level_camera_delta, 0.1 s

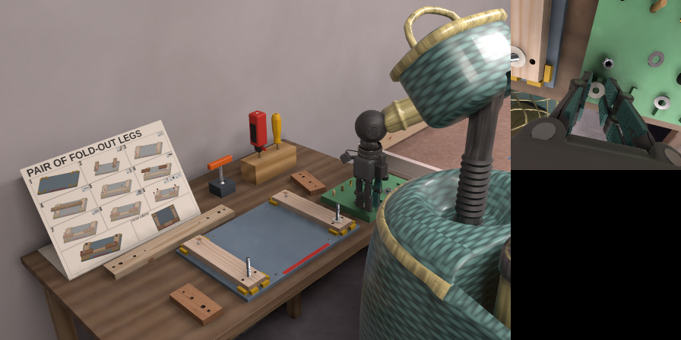R 275 814 1351, 0 100 0, 73 0 69, 22. Camera 862, -2 46 89, 100 5 0

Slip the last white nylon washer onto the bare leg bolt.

R496485493500500500490
